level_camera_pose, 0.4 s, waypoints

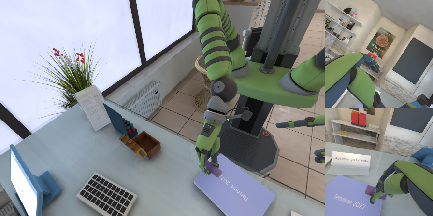R 118 523 265, 15 95 -27, -78 -6 -63, 7, tips 19 28 147, 17 63 144, 7 36 67. L 311 372 253, -96 24 -11, -1 36 93, 118, tips 15 27 141, 23 -110 144, 6 -110 144. Camera 1554, -6 68 73, 100 9 0
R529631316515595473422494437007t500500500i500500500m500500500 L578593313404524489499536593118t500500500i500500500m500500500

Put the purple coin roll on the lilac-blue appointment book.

R544637307517595473425495434000t501532496i502466484m500500498
